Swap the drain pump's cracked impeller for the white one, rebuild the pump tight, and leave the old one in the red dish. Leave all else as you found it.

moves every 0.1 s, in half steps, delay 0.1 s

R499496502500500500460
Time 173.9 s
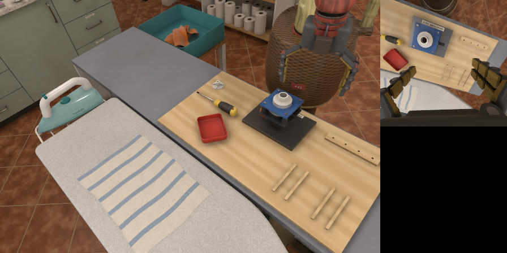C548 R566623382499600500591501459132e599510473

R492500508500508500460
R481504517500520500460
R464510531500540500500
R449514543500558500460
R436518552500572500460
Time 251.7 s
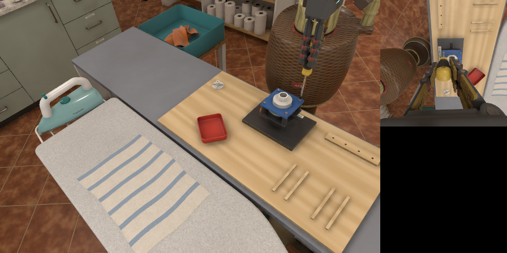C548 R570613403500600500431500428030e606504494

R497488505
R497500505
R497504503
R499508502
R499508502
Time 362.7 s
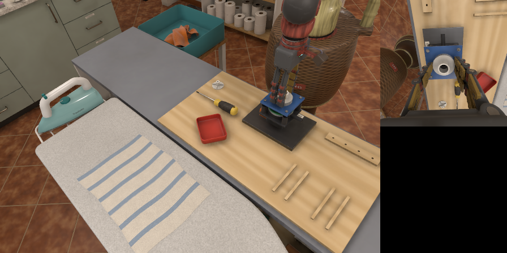C548 R557647403500600501429500430056e595515478

hold
hold
R497496503
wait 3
R501476504
R503458497
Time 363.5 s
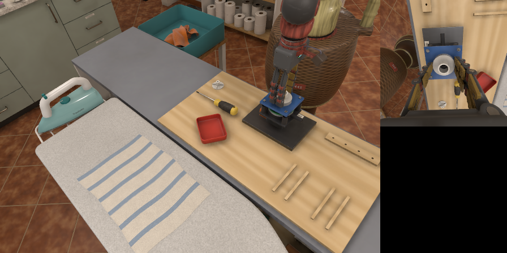C548 R556647403500600501429500430056e595515478

R523452468
R546470433
R565492402
R572514388
R571544394498500499500
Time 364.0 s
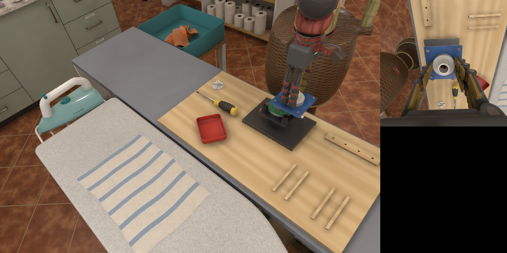C548 R562640395500600501429500430056e597515473

R562572409
R553596428
R541606441
R526598463
R512576481
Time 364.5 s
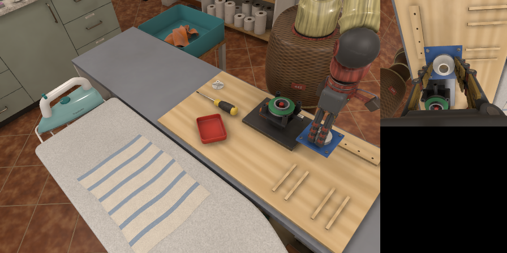C548 R579660369500600501429501430056e599528451

R503548497
R499526504
hold
R497500503
R499500502
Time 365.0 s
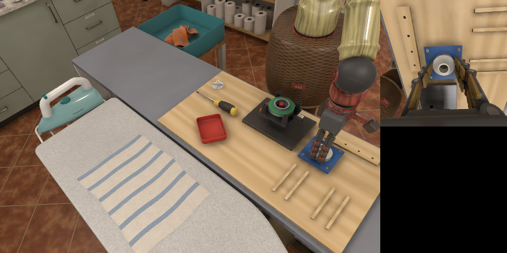C548 R581672366500600500429500430056e598534445

hold
hold
R499496502
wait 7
R499496502500500500518
hold
hold
hold
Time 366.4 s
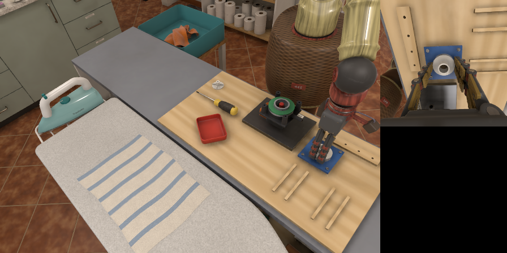C548 R581672366500600500429500430056e598534445

hold
hold
hold
hold
R501492504
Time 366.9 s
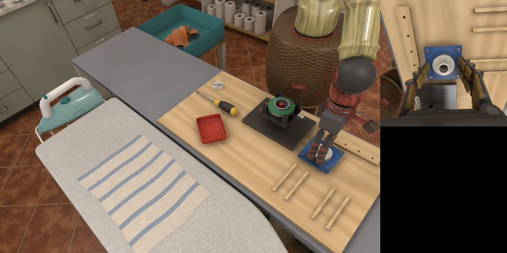C548 R581672366500600500429500430074e598534445

R499478504
R496458507500500500490
R483432525
R468416549
R452412573
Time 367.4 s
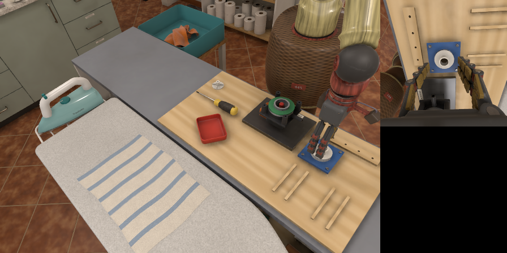C548 R579663369500600500429500430074e599530449

R442422592
R434434600
R431448605
R429472607
R434496600
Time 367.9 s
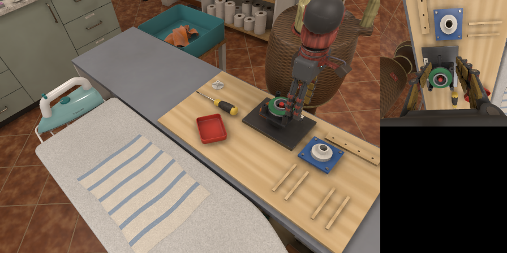C548 R564646392500600499429500430064e597517470

R455528568
R477546534
R494544510
R500528502500500502479
hold
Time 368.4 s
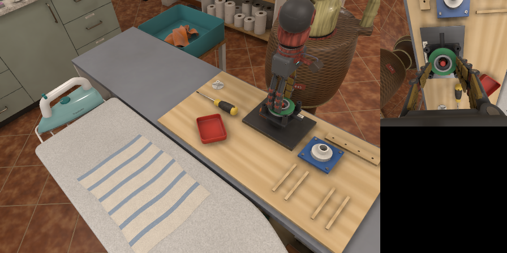C548 R556654403501600500429501430064e593517475

R501500506
hold
hold
hold
hold
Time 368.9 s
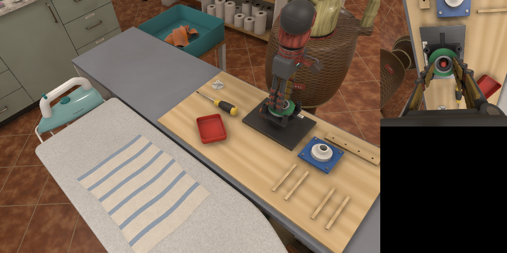C548 R556654404500600500429500430048e593517475

hold
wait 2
R499492502
R499484502
R500470502
R500458502
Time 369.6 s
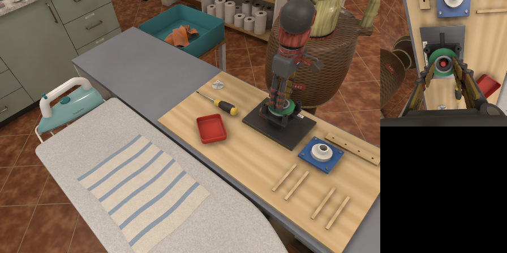C548 R556653403500600500429500430047e593517475

R501446504
R498440499
R487448470
R475468438
R461496405
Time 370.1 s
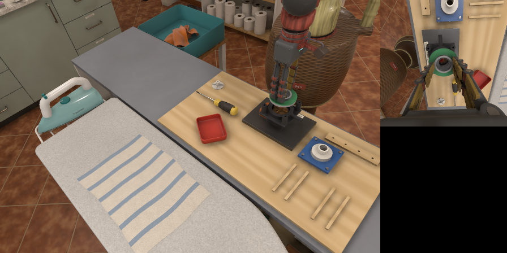C548 R555641400500600500429500430047e596513479

R455518388
R456550393
R464578412
R474602434
R480606449496500501500
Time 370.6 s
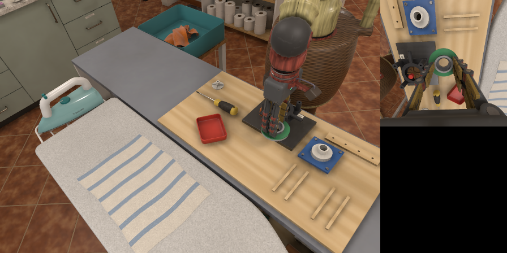C548 R545650376500600502429502430047e585526457

R487596470
R493576487
R498546499
R501524504
R501508504
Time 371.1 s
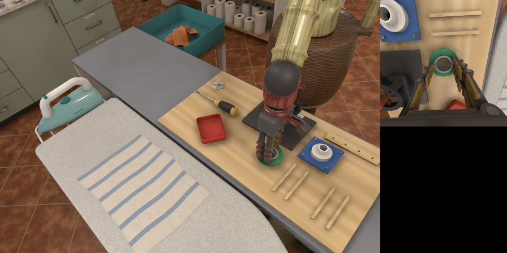C548 R542672368500600501429501430047e579539444

hold
hold
R499500502500500500517
hold
hold
hold
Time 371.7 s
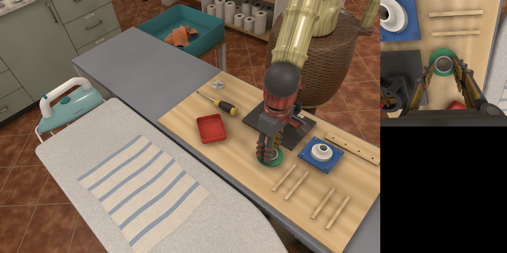C548 R542673369500600500429500430048e579540444

R500498502
hold
hold
hold
R499486502
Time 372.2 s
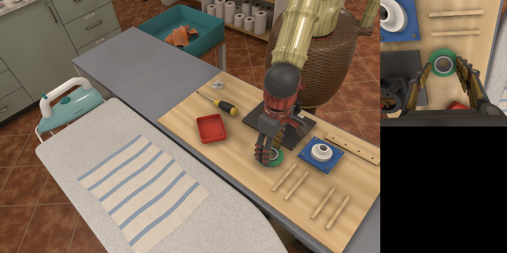C548 R543673369500600500429500430064e579540444

R499470502
R502446510500500500464
R510424524
R517408547
R525404570
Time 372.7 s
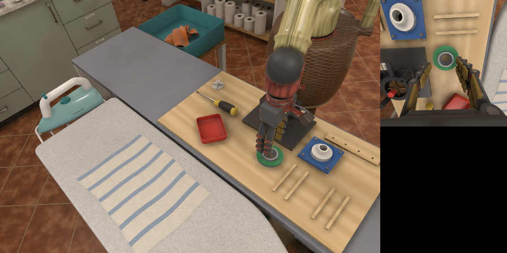C548 R544662371500600500429500430064e581535448

R534414591
R539432602
R540460608
R541486610
R534514589
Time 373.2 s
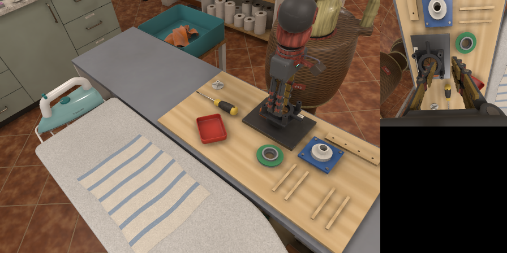C548 R553646394500600499429499430037e591518470

R518538551
R505548519
R499538504
R500518502500500500472
R501504504
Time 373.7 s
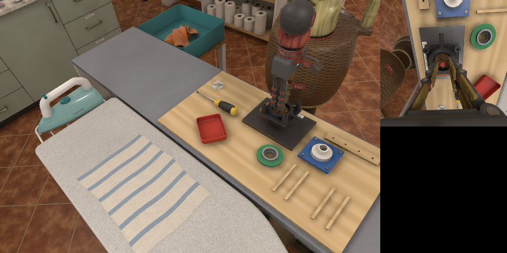C548 R556655403500600501429501430028e593517474

R501496506
hold
hold
hold
hold
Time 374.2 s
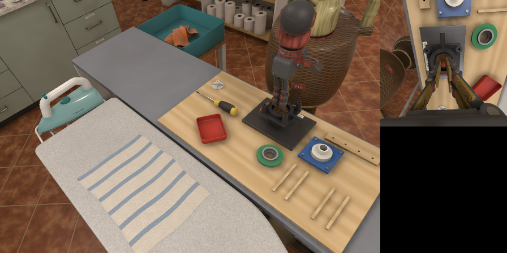C548 R556655404500600500429500430014e593517474

hold
hold
hold
hold
hold
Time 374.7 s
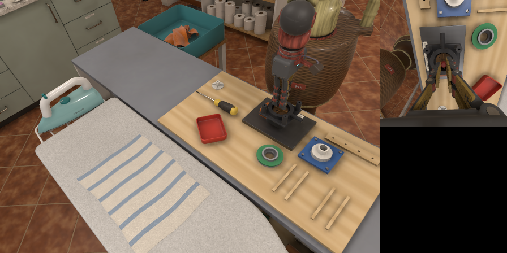C548 R556655404500600500429500430013e593517474

R498490500
R498484500
R498478500
R498468500
R498450500
R496450501
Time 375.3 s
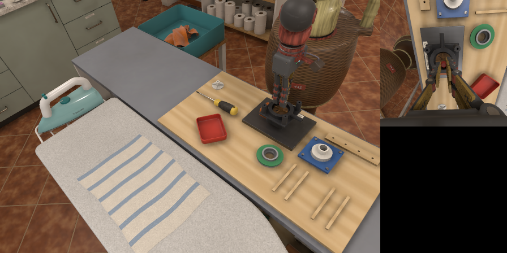C548 R556652403500600500429500430013e594516476

R476458487
R450472471
R423498453
R410524443
R418560450
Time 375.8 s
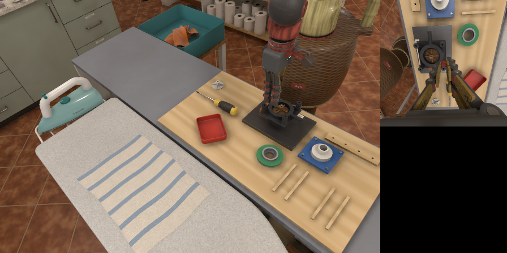C548 R545645396501600501429501430013e590517473

R436586464
R455602476
R467600481
R481586490
R493568498
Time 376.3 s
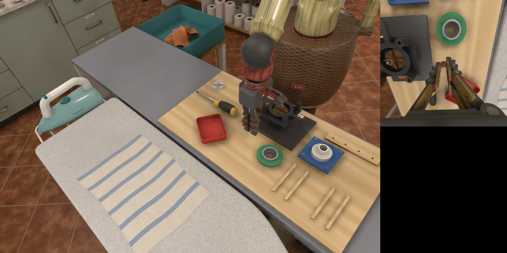C548 R532665388501600501429501430013e577531457

R500542502
R502524501
R500508502
hold
R500500502
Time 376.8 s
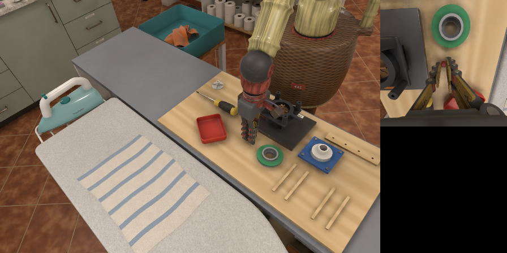C548 R531676387500600500429500430013e574536453

hold
hold
R500500502500500500515
hold
hold
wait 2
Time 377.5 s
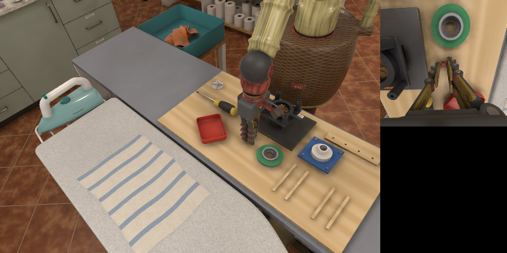C548 R531676387500600500429500430020e574536453

hold
R503486503
R502470501
R505444503
R513418509
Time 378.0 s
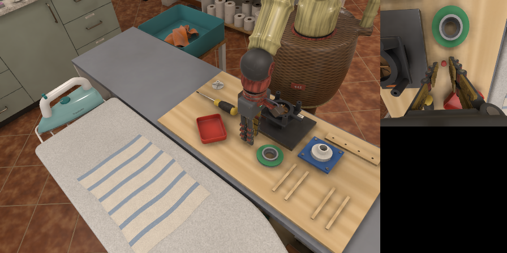C548 R531673387500600500429500430028e574535453

R525398519
R540388528
R559400539
R576422552
R588460557
